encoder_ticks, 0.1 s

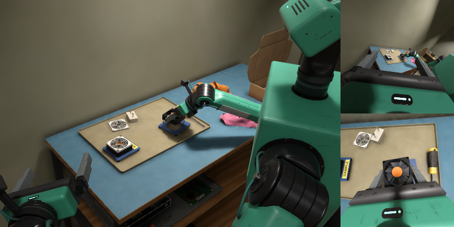R joints -11 42 4 129 -162 78 40, 496 -433 72, 64 -21 -74, -31 -95 0, 74. L joints 23 39 25 113 -64 85 -14, 499 350 415, 35 -93 -7, -88 -35 33, 110. Torso joints 646. Base. Camera 163 742 853, 24 -81 -53, -95 -32 5
1925,2525,2096,3516,208,2937,2498,74,2312,2492,2331,3330,1318,3019,1894,110,646,0,0,2048

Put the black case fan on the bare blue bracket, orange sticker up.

1921,2525,2098,3515,207,2932,2497,68,2312,2492,2331,3330,1318,3019,1894,110,646,0,0,2048
